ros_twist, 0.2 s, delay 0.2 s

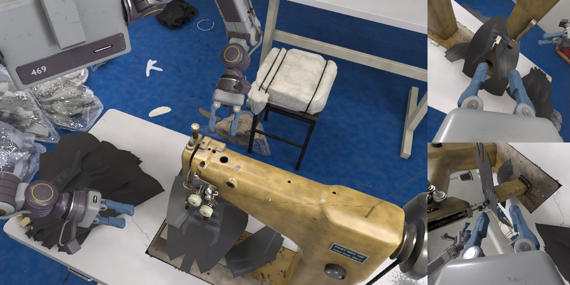R 434 -70 238, 42 74 -52, -13 -52 -84, 36. L 390 228 311, 55 -58 -60, -62 -76 17, 36. Base. Camera 849 -126 967, -51 37 -77, 56 83 2

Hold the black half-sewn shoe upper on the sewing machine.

right_twist: {linear: {x: 0.058, y: 0.040, z: -0.069}, angular: {x: 0.66, y: -0.23, z: -0.20}}
right_gripper: {position: 0.036}
left_twist: {linear: {x: 0.030, y: -0.063, z: -0.044}, angular: {x: -0.36, y: -0.54, z: -0.37}}
left_gripper: {position: 0.036}
cmd_vel: {linear: {x: 0.000, y: 0.000}, angular: {z: 0.00}}
